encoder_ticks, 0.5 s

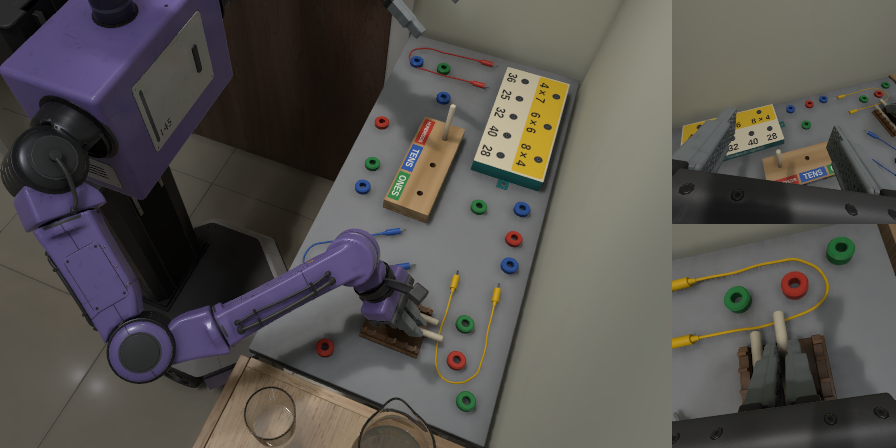R joints 49 34 120 95 2 87 29, 627 -141 32, 60 0 -80, 0 -100 0, 10. L joints 151 104 54 139 56 69 -4, 482 302 334, 84 -25 -48, -38 -91 -18, 94. Torso joints 721. Camera 629 -547 974, -19 49 -85, 93 38 1
2600,2431,3412,3135,2076,3035,2373,10,3767,3229,2663,3627,2685,2835,1998,94,721

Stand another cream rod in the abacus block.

2600,2307,3511,3091,2203,3105,2523,0,3767,3228,2664,3627,2686,2836,1998,94,721
